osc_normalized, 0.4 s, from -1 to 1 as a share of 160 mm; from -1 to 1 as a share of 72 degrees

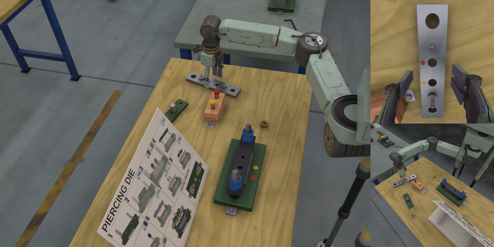R 725 -360 40, 1 0 -100, -27 -96 0, 72. Base. Camera 392 777 1048, 27 -63 -73, -95 -30 -8

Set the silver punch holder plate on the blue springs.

[-0.001, 0.000, -0.103, 0.000, 0.002, 0.000, 0.54, 0.000, 0.000, 0.000]
